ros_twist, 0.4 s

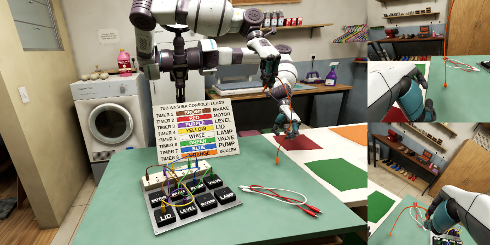R 703 277 388, -1 4 -100, 100 -1 -1, 0, tips 20 44 153, 26 70 155, 9 56 79. L 603 428 88, 16 -42 -89, -94 -35 -1, 18, tips 24 -31 133, 25 -85 135, 9 -54 93. Base. Camera 1442 -127 536, -93 8 -35, 11 99 -7

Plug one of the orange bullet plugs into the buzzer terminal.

right_twist: {linear: {x: 0.000, y: 0.000, z: 0.000}, angular: {x: 0.00, y: 0.00, z: 0.00}}
right_gripper: {position: 0.000}
right_thumb: {thumb_x: 0.000, thumb_y: 0.000, thumb_z: 0.000}
right_index: {index_x: 0.000, index_y: 0.000, index_z: 0.000}
right_middle: {middle_x: 0.000, middle_y: 0.000, middle_z: 0.000}
left_twist: {linear: {x: 0.086, y: 0.041, z: -0.004}, angular: {x: -0.10, y: -0.05, z: 0.27}}
left_gripper: {position: 0.018}
left_thumb: {thumb_x: 0.000, thumb_y: 0.000, thumb_z: 0.000}
left_index: {index_x: 0.000, index_y: 0.000, index_z: 0.000}
left_middle: {middle_x: 0.000, middle_y: 0.000, middle_z: 0.000}
cmd_vel: {linear: {x: 0.000, y: 0.000}, angular: {z: 0.000}}
